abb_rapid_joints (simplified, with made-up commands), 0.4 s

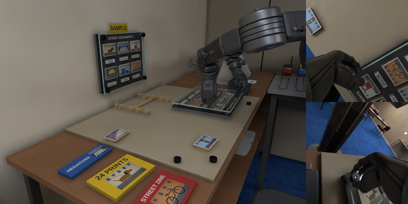R joints 90 46 -119 108 122 -57 -92, 361 -135 56, 0 0 -100, -72 70 0, 10, tips 6 28 103, 21 49 104, 3 52 104, -8 34 50, -18 33 45. L joints 90 68 -110 118 91 -60 149, 429 206 100, 13 -78 -61, 15 -59 79, 14, tips 13 -26 104, 20 -52 105, 6 -53 106, -8 -34 55, -18 -33 50. Torso joints 725. Base. Camera 133 1096 394, 51 -79 -32, -84 -54 -2
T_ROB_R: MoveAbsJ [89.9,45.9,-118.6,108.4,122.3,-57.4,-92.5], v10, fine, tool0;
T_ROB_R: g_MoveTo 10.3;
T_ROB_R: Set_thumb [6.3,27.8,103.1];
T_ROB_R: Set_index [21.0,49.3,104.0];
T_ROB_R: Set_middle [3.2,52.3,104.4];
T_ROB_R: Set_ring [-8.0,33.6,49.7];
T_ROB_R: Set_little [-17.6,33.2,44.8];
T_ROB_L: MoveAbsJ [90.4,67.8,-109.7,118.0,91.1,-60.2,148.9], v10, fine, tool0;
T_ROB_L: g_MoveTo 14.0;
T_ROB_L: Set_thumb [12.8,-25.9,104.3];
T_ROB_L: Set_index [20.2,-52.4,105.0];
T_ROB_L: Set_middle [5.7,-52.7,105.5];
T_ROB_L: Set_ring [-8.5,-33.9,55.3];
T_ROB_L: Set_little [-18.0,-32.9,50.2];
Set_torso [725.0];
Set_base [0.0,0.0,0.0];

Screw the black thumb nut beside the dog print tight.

T_ROB_R: MoveAbsJ [94.4,53.9,-125.5,118.0,114.0,-36.0,-63.1], v100, fine, tool0;
T_ROB_R: g_MoveTo 0.0;
T_ROB_R: Set_thumb [19.2,53.6,91.4];
T_ROB_R: Set_index [18.1,40.0,99.9];
T_ROB_R: Set_middle [4.1,38.4,97.6];
T_ROB_R: Set_ring [-8.0,34.6,47.9];
T_ROB_R: Set_little [-17.6,34.2,43.5];
T_ROB_L: MoveAbsJ [90.5,67.8,-109.7,117.9,91.3,-60.3,148.8], v10, fine, tool0;
T_ROB_L: Set_thumb [13.1,-25.6,104.3];
T_ROB_L: Set_index [20.2,-52.5,105.1];
T_ROB_L: Set_middle [5.5,-53.2,105.5];
T_ROB_L: Set_ring [-8.5,-34.1,54.9];
T_ROB_L: Set_little [-17.8,-33.0,50.3];
Set_torso [723.8];
Set_base [-0.1,0.1,0.0];
